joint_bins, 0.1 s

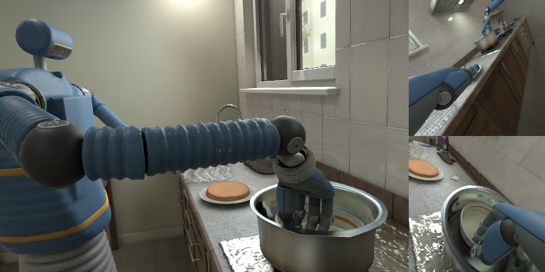R joints 71 59 108 73 -80 -61 -29, 751 -481 1005, -10 1 -99, 78 63 -7, 1, tips 27 58 198, 37 85 199, 7 84 199, -21 92 192. L joints 70 103 64 138 24 6 -146, 364 361 924, 21 -17 -96, -74 62 -27, 46, tips 92 -165 119, 47 -229 154, 7 -245 162, -30 -226 162. Torso joints 388. Camera 468 -1163 1400, 10 98 -16, 99 -11 -7

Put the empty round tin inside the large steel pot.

130 126 126 126 127 124 128 5 128 127 128 128 129 128 128 129 128 128 130 128 128 128 128 128 128 128 128 76 128 128 128 128 128 128 128 128 128 128 128 128 128
